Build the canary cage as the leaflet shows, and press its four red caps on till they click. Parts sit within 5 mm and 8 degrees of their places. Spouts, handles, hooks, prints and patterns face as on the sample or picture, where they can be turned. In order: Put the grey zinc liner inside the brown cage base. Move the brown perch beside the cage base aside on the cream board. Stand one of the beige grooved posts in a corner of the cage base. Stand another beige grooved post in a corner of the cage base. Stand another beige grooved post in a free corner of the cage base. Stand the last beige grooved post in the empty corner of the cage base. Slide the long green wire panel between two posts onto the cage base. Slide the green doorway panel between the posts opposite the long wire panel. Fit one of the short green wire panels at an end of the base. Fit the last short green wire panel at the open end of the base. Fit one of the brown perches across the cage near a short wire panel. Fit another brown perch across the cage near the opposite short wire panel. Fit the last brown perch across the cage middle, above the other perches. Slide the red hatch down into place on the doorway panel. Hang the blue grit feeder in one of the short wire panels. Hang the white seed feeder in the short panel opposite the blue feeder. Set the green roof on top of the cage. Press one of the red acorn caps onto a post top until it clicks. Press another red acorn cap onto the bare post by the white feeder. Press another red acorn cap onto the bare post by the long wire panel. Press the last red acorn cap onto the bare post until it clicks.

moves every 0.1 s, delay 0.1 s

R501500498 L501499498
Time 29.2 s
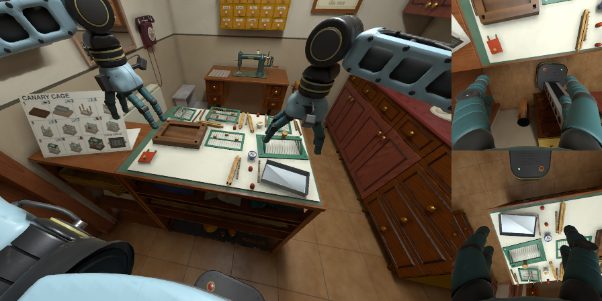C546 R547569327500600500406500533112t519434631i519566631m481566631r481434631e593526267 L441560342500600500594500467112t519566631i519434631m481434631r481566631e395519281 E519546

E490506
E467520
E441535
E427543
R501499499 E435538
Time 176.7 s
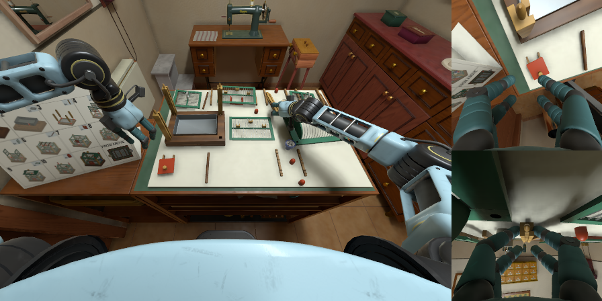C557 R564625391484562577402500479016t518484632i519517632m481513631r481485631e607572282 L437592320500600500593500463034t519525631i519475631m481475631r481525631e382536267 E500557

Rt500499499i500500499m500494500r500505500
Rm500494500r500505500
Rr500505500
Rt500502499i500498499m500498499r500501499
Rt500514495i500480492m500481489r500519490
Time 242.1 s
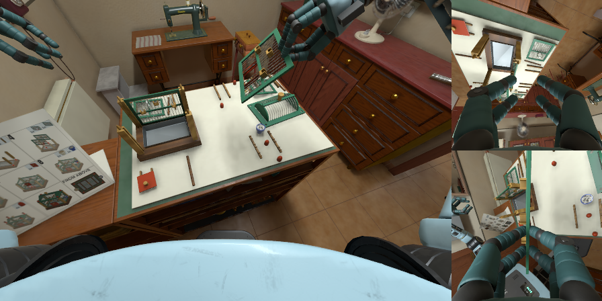C557 R537542346430571500571570500000t519495631i519509631m481508631r481494630e610538285 L393547352535587534444491582031t519523631i519477631m481477631r481523631e385542271 E500557

B500507517
B500513534
B499519550
B499523560
B498525563
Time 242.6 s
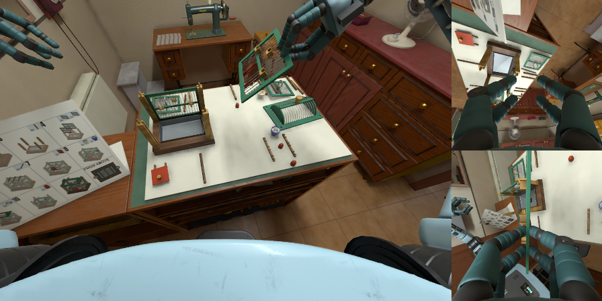C557 R536543346429570500570571500000t519495631i519509631m481508631r481494630e606538285 L392546351534588534444491582031t519523631i519477631m481477631r481523631e381542270 E500557

B498523560
B499519550
B500513535
B500506517
hold
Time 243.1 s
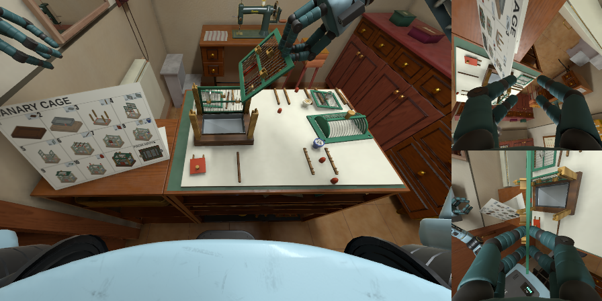C557 R537542345429571501571571500000t519495631i519509631m481508631r481494630e610538285 L393547352535587534444491582031t519523631i519477631m481477631r481523631e384542271 E500557

hold
Rt500528482
hold
hold
hold
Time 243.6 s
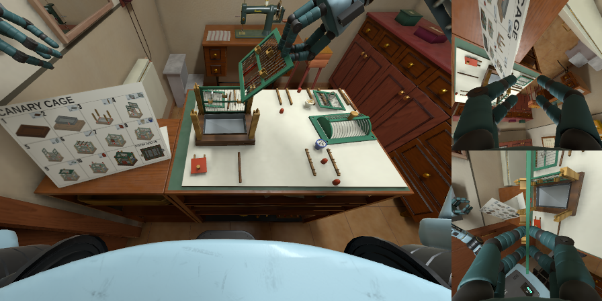C557 R536542346429571500571571500000t519495631i519509631m481508631r481494630e608538285 L392546352535587534444491582031t519523631i519477631m481477631r481523631e382542271 E500557

hold
hold
hold
hold
hold
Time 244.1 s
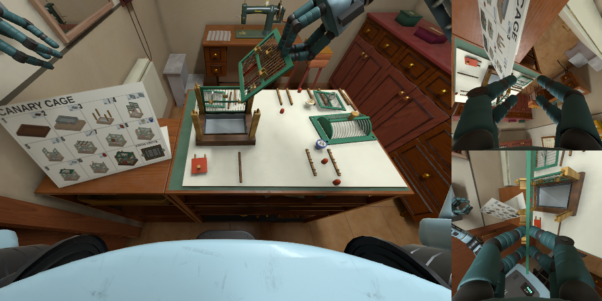C557 R537542346429571500571571500000t519495631i519509631m481508631r481494630e608538285 L392546352535587534444491582031t519523631i519477631m481477631r481523631e383542271 E500557

R499496498505495499500
R497491498511489497500
R495486498518481496500
R492483499523476495500
R491481498526472494500
R489480498527469493500
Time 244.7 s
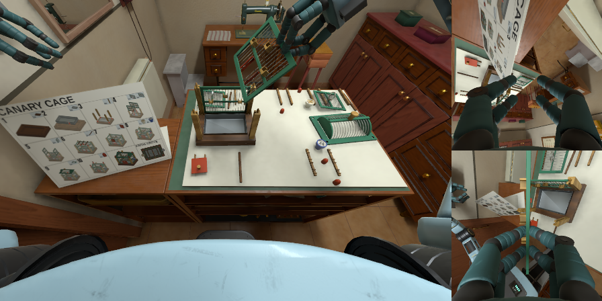C557 R535539345432573500571566523000t519495631i519509631m481508631r481494630e606536287 L392546352535587534444491582031t519523631i519477631m481477631r481523631e383542271 E500557

R488479498527467493500
R488479498527466493500
R487480498527465493500
R487481498527465493500e477482508
R487482497526465493500e476483508
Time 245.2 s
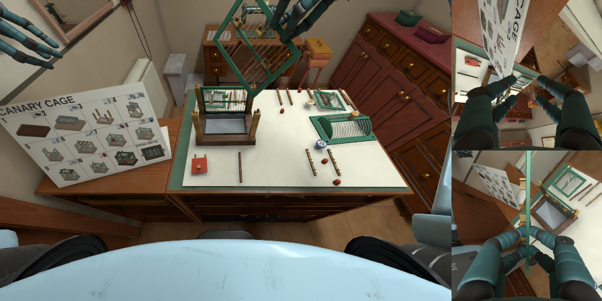C557 R531531345439580500555542572000t519495631i519509631m481508631r481494630e597531292 L392547352535587534444491582031t519523631i519477631m481477631r481523631e383542271 E500557

R487483497525464493500e475484508
R487484497524463493500e474486507
R487485498523463493500e473486507
R486487498522462494500e473486506
R486488498522462494500
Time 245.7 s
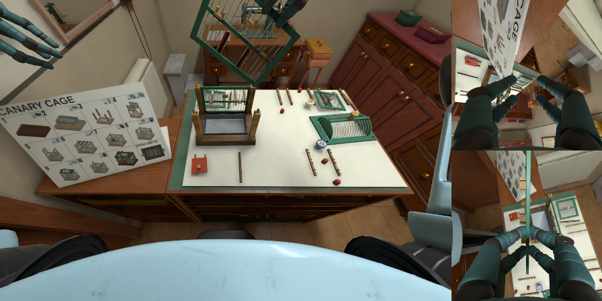C557 R525525345448585500513509599000t519495631i519509631m481508631r481494630e588525295 L392547352535587534444491582031t519523631i519477631m481477631r481523631e383542271 E500557

R486490498521461493500
R487491497521461493500
R486492497520461493500
R486493497519460494500e474486499
R486495498518460493500e474484497
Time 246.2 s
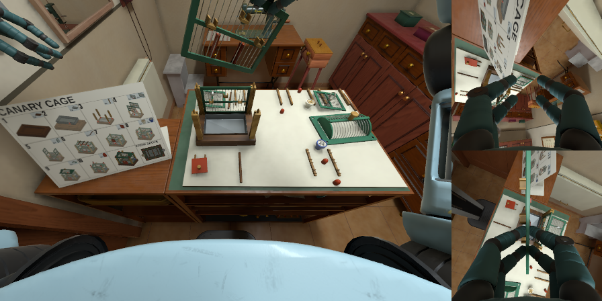C557 R520521345457590499461482590000t519495631i519509631m481508631r481494630e578520296 L392547352535587534444491582031t519523631i519477631m481477631r481523631e383542270 E500557

R486496498517460493500e474486497
R486498498516459493500e473489498
R486499497515459494500e473492499
R486501497515459494500e474494499
R487502498514458494500e474494498
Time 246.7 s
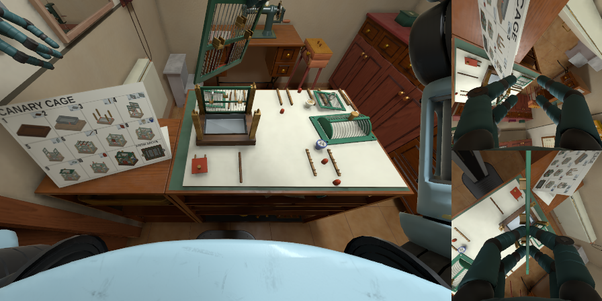C557 R513520345467594499416471545000t519495631i519509631m481508631r481494630e566515295 L392547352535587534444491582031t519523631i519477631m481477631r481523631e383542271 E500557

R487504498513458493500e474494496
R487506497512458493500e475493496
R486507497512458493500e476495496
R486509497511457494500e478496497
R487511497510457494500e479498498
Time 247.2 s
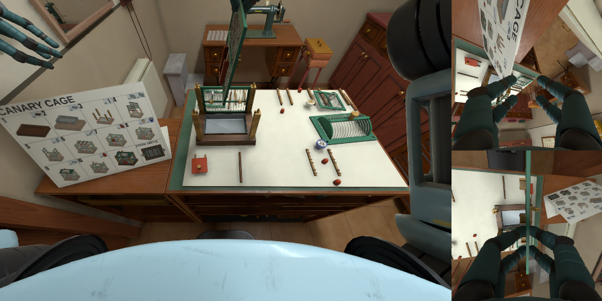C557 R508522344476597499403476492000t519495631i519509631m481508631r481494630e559512294 L392546352535587534444491582031t519523631i519477631m481477631r481523631e383542271 E500557

R487513498509457494500e480500499
R487515497508457493500e479502499
R487516497507456493500e480504500
R487519497506456493500t500527483i500457460r500540461e481506501
R487521497505456494500
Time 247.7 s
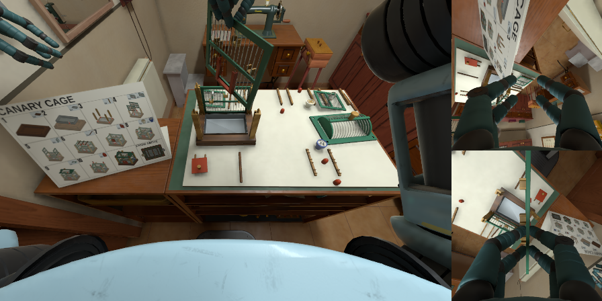C557 R503527344485599499423488437000t519495631i519509631m481508631r481494630e552512294 L392546352535587534444491582031t519523631i519477631m481477631r481523631e383542271 E500557

R488524498504456494500
R489527498503457494500
R490529498503458494500
R491531497502460494500
R493530497501469495500
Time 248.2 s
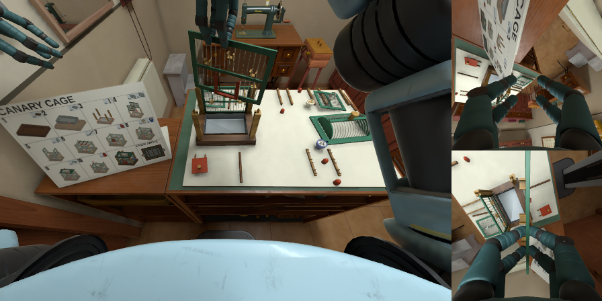C557 R497537344495600498472497404000t519495631i519508630m481508631r481494630e548516295 L392547352535587534444491582031t519523631i519477631m481477631r481523631e383542271 E500557

R496528497500480497500
R498522498500489499500
R499516498500494500500e504505504
R500510498
hold
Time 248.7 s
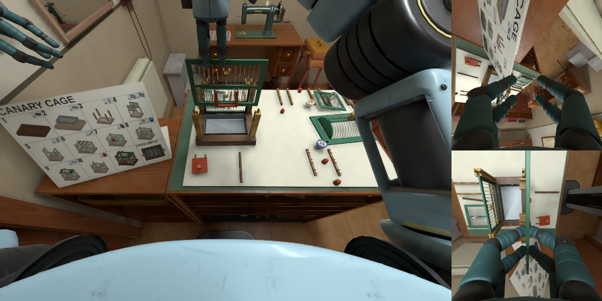C557 R495547344500600498501498400000t519495631i519508630m481508631r481494630e549521298 L392547352535587534444491582031t519523631i519477631m481477631r481523631e383542270 E500557

R501502498500499500500
hold
hold
hold
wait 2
R503500498
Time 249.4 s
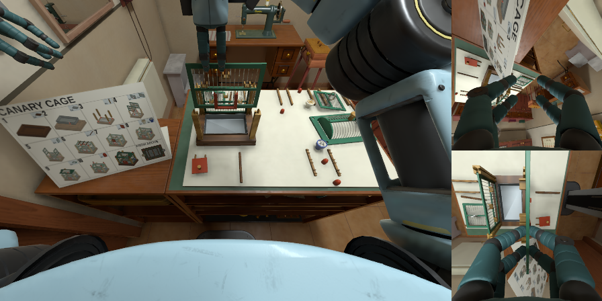C557 R495549344500600498502498400000t519495631i519508630m481508631r481494630e549521298 L392547352535587534444491582031t519523631i519477631m481477631r481523631e383542270 E500557

R504500498
hold
hold
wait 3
R501502498
R501504498501500499500
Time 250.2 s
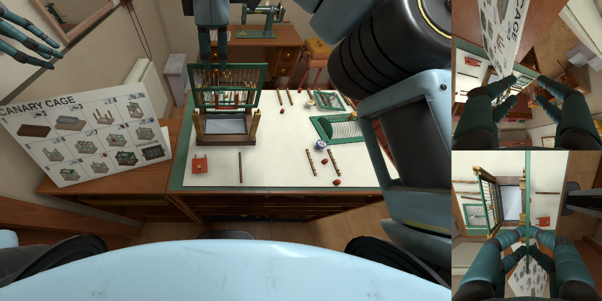C557 R495549344500600498502498400000t519495631i519508630m481508631r481494630e550522298 L392547352535587534444491582031t519523631i519477631m481477631r481523631e383542270 E500557

R501506498501501499500
R501507498
R501507498m500456459
R501507499
R501506499
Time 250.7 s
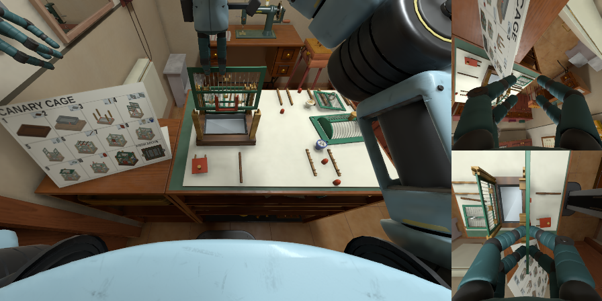C557 R495552344501600499502499400000t519495631i519508630m481508631r481494630e551523299 L392547352535587534444491582031t519523631i519477631m481477631r481523631e383542270 E500557

R501506498
R501506498
R502506498
R502506498
R501506498
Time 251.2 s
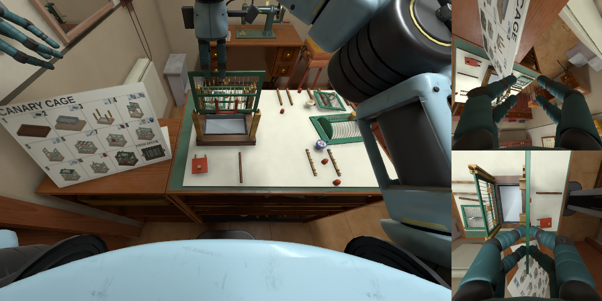C557 R495554344501600499502499400000t519495631i519508630m481508631r481494630e552524300 L392547352535587534444491582031t519523631i519477631m481477631r481523631e383542270 E500557

R501506499
R501506499
hold
hold
hold
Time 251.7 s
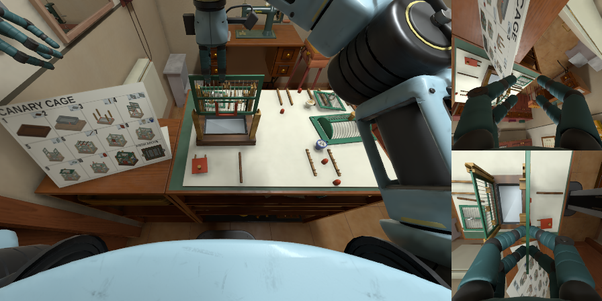C557 R495557344501600499502499400000t519495631i519508630m481508631r481494630e553525300 L392547352535587534444491582031t519523631i519477631m481477631r481523631e383542270 E500557

hold
R502512498
R501525498
R502536498
R501539499e508517506
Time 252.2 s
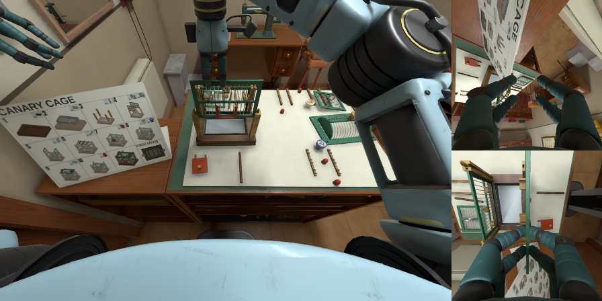C557 R495561344501600499502499400000t519495631i519508630m481508631r481494630e554527301 L392547352535587534444491582031t519523631i519477631m481477631r481523631e383542271 E500557

R502540499e509517505
R501540498e507517505
R501540498e506518505
R501540498e504518505
R501537498
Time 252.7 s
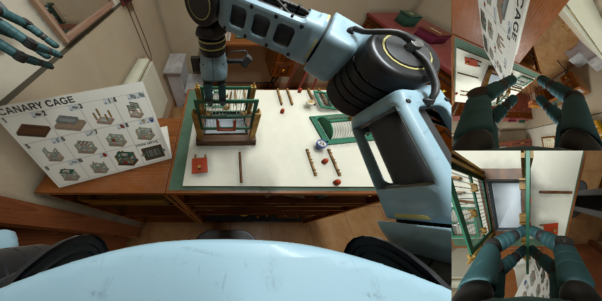C557 R495577344501600499502499400000t519494631i519508630m481508631r481494630e558534303 L392547351535587534444491582031t519523631i519477631m481477631r481523631e383542270 E500557

R501533498
R501525498
R502517498
R501510498
hold
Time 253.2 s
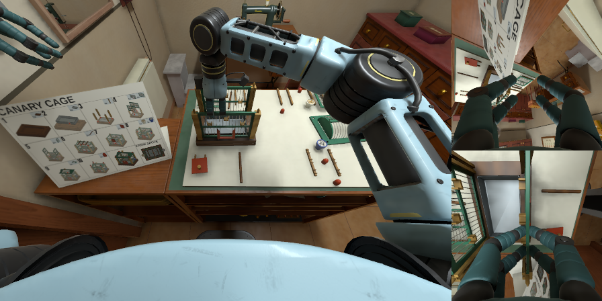C557 R495589344501600499502499400000t519494631i519508630m481508631r481494630e560539304 L392547351535587534444491582031t519523631i519477631m481477631r481523631e383542270 E500557

Rt499527484r500540460
hold
R501502500
hold
hold
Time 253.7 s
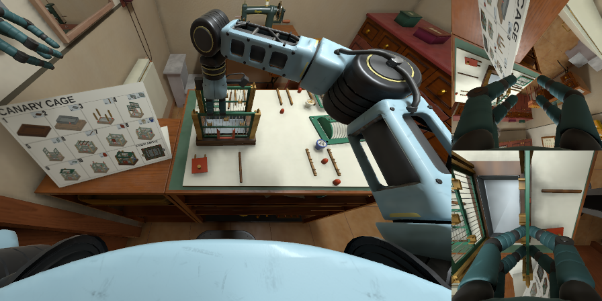C557 R495589344501600499502499400000t518494631i519508630m481508631r481494630e560540305 L392547352535587534444491582031t519523631i519477631m481477631r481523631e383542271 E500557

R501501499
Rt500521489i500464473m500463472r500534473
R501500499t500507497i500486493m500486493r500513493
R501498499t500499500i500501500m500501500r500499500
R501493499t500497500i500503500m500503500r500497500
R501486499t500495500i500505500m500505500r500496500
R501473499t500488499i500511499m500510499r500488500
R501465498i500510500
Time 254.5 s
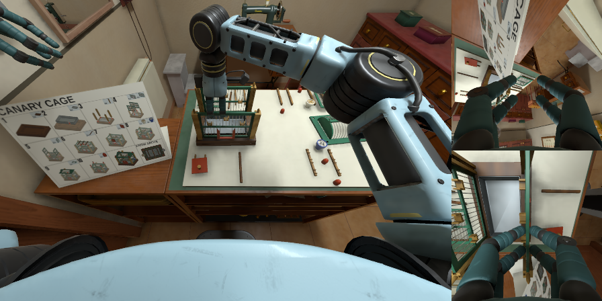C557 R495586344501600499502499400007t518490631i519513631m481512631r481490630e560539304 L392547352535587534444491582031t519523631i519477631m481477631r481523631e383542270 E500557

R501470498t500493500i500505500m500505500r500493501
Rt500498500
Ri500499500
hold
hold
